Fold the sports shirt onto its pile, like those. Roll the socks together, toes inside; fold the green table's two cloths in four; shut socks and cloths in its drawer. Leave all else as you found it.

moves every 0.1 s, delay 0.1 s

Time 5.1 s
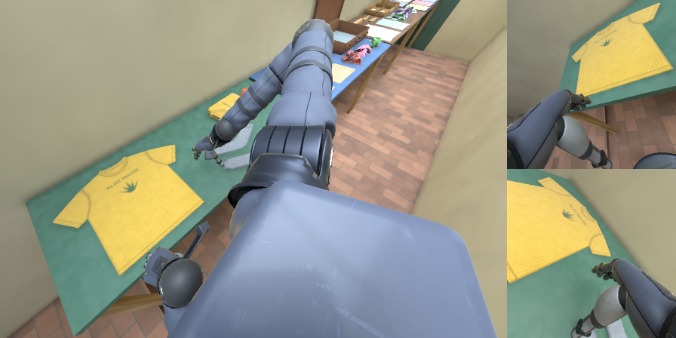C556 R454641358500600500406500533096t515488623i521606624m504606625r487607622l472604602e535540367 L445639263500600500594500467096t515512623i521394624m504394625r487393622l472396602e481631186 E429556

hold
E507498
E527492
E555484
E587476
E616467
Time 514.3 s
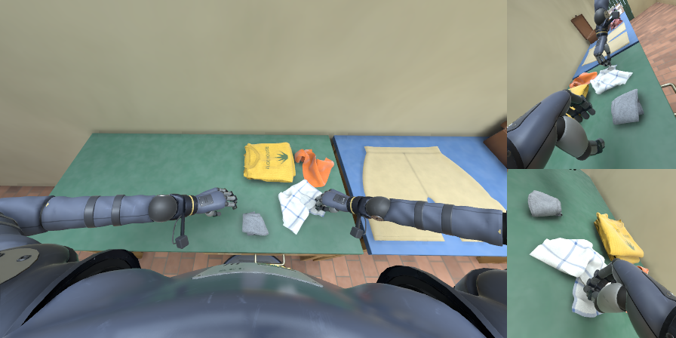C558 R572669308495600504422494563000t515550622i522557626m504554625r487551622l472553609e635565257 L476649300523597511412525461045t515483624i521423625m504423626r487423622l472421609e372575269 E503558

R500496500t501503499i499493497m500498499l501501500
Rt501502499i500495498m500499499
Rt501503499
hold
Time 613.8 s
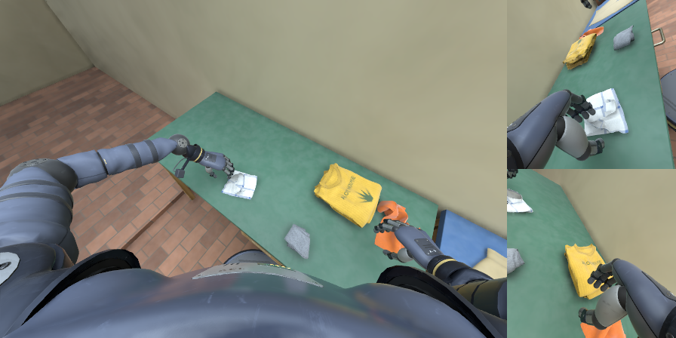C558 R599635271499599514493486599045t514517624i521577625m504577625r487577622l472579609e619542180 L466658340509600500400509504045t515483624i521423625m504423625r487423622l472421609e389579292 E503558

L502505501500506500500r500501500l500501500e507501507
L504509503500512500500t501495500i500502500m500501500r500502500l500502500
L506511504500515500500t500497500i500503500m500503500
L506512504500515500500t500496500i500502500m500501500r500503500l500503500
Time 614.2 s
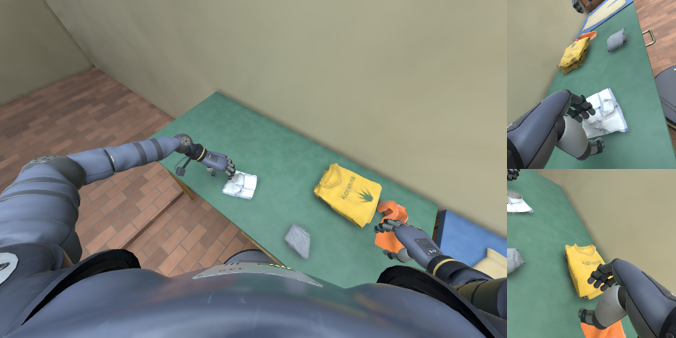C558 R599635272499599514493486599045t514517624i521577625m504577625r487577622l472579609e619542180 L468660341509600499402509516042t515481624i521424625m504423625r487424622l472422609e392580295 E503558

L505512503500515500500t500499500i500503500m500503500
L504511503500515500500t500497500m500501500r500503500l500503500
L504511503500514501500t501493499i500504499m500502499
L505511503500513501500t500499500i500501500m500501500
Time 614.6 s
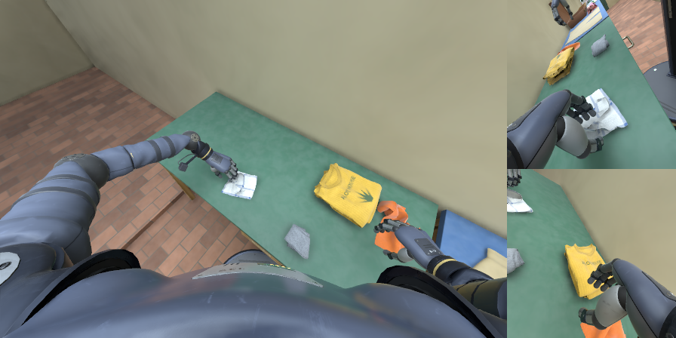C558 R599635271499599514493486599045t514517624i521577625m504577625r487577622l472579609e619542180 L470665342509600497408509537037t515478624i521427625m504426625r487427622l472425609e401584300 E503558

L504511502500509500500t500496500i500503500m500502500
L502512501t499503501i500500501
L500512499t500497500i500501500m500501500
L500512499t500502500i500499500m500501500
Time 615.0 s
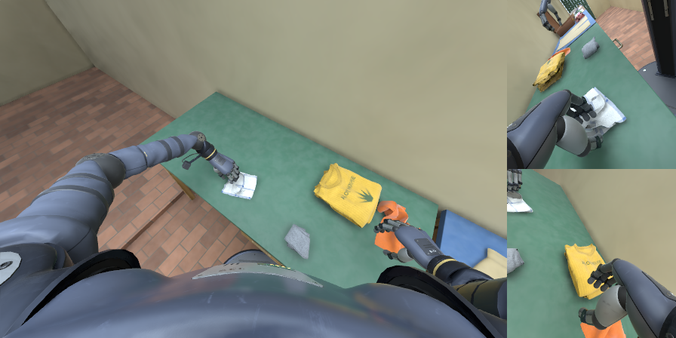C558 R598635271499599514493486599045t514517624i521577625m504577625r487577622l472579609e618542180 L471670343508600496412509547032t515476624i521430625m504428625r487428622l472426609e408588303 E503558

L500511500t500502500
L501510500t500501500i500501500m500502500r500502500l501502500
L501507500t500496500i500502500m500501500r500506500l501506500
L501503499t500497500i500503500m500503500r500503500l500503500
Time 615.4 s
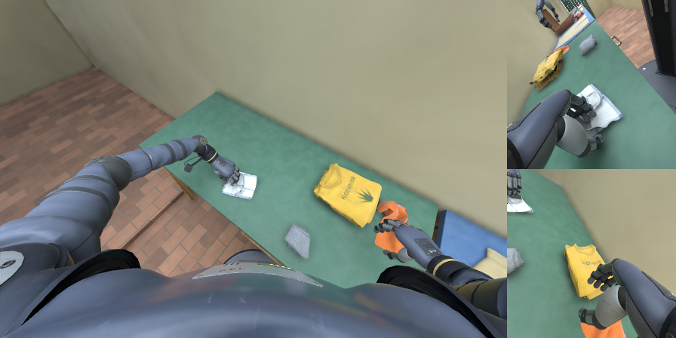C558 R599635271499599514493486599045t514517624i521577625m504577625r487577622l472579609e618542180 L471675342508600496412509546032t515477624i521430625m504429625r487429622l472427609e410590302 E503558

Li500501500m500501500r500505500l500505500
L501500499t500494499i500504499m500502500r500504500l500503500
L501500499t500501500i500501500m500499500r500503500
Lt500496499i500502500m500501500r500502500l500502500
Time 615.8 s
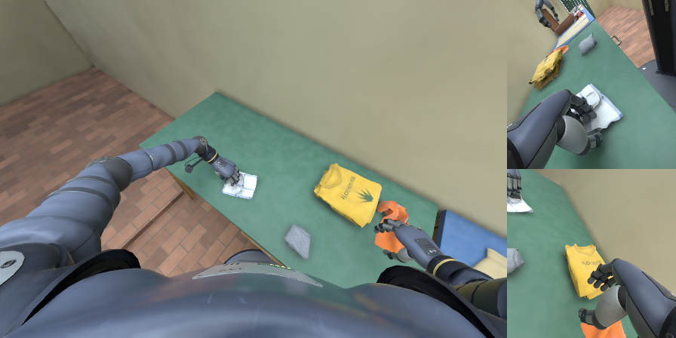C558 R599635271499599514493486599045t514517624i521577625m504577625r487577622l472579609e619542180 L472675342508600496412509546025t515472624i521433625m504431625r487435622l473433609e411591302 E503558

L501500499t500500501i500501501m500503501l500501500
Lt500497500i500504500m500504500r500502500l500502500e500496502
Lt500498501i500505500m500505500
L501499500t500496500i500506500m500506500r500503500l500503500
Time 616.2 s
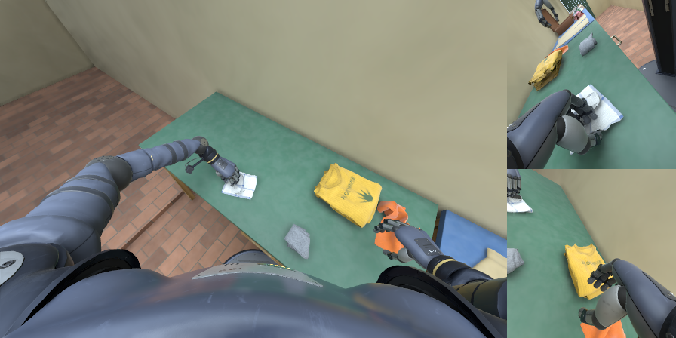C558 R599635271499599514493486599045t514517624i521577625m504577625r487577622l472579609e619542180 L472675342508600496412509546021t515470624i521435625m504434625r487437622l472435609e411590303 E503558

hold
L501500500t500497499i500502499m500501499r500505500l500505500
L501500500t500491498i500505499m500502499r500505500l500506500
Lt501487496i500507498m500503499r500505500
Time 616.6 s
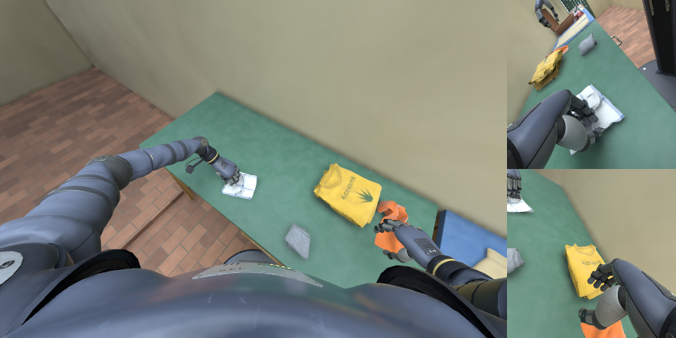C558 R599635271499599514493486599045t514517624i521577625m504577625r487577622l472579609e619542180 L472675342508600496412509546012t515466624i521440625m504439625r487441622l472439609e411590303 E503558

L501500499t501487496
L501500499i500504498m500503499
L501500499r500501500l500501500
Li499504499
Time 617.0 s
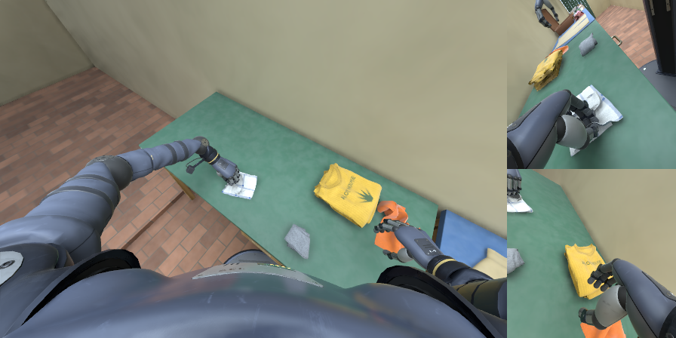C558 R599635271499599514493486599045t514517624i521577625m504577625r487577622l472579609e619542180 L473675341508600496412509546000t516457621i521445624m504441624r487445622l472442609e411590303 E503558

L501500500
hold
Lt501495499m500502500r500501500l500501500
hold
L500499500t501494498i500505498
L501493500500499500500t501494498m500503499r500501500l500501500
L501487500500497500500i500506498r500501500
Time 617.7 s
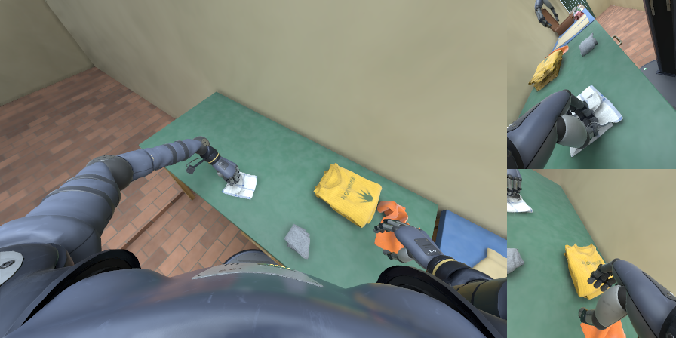C558 R599635271499599514493486599045t514517624i521577625m504577625r487577622l472579609e619542180 L473675341508600496412509546000t516457622i520445625m504442625r487446622l472444609e411590303 E503558

L501485500500497500500t501494498
L502485500500497500500
L503485500500497500500r500501500l500501500
L502485500500497500500t501493498
